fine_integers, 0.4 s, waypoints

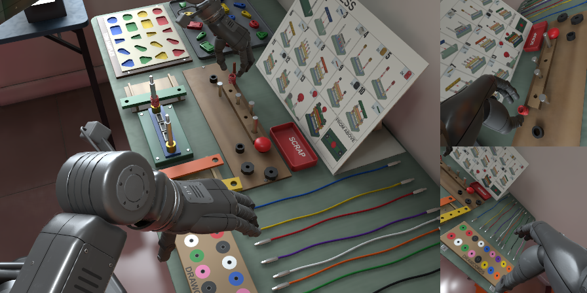R 439 -256 246, 0 0 -100, 97 25 0, 96, tips 15 -12 123, 21 106 124, 4 106 125, -13 107 122, -28 104 102. L 657 309 58, 0 0 -100, -77 64 0, 29, tips 15 -25 125, 24 -69 125, 6 -69 125, -10 -40 66, -22 -40 60. Camera 377 -574 784, 18 64 -74, 96 -28 -1
43856,-25554,24649,19262,24791,-41,9600,1496,-1202,12307,2111,10563,12424,395,10632,12533,-1254,10667,12163,-2815,10435,10223,65671,30918,5769,13330,-28433,-20,2936,1502,-2453,12451,2420,-6902,12534,621,-6877,12528,-978,-4025,6598,-2167,-3956,5962

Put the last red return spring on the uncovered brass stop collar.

43824,-25545,24620,19263,24794,-44,9600,1492,-1200,12307,2113,10562,12425,393,10631,12533,-1256,10665,12164,-2816,10434,10224,65645,30872,3339,13234,-28514,-25,2942,1428,-2433,12452,2418,-6907,12532,616,-6813,12525,-982,-4009,6537,-2150,-3954,5965
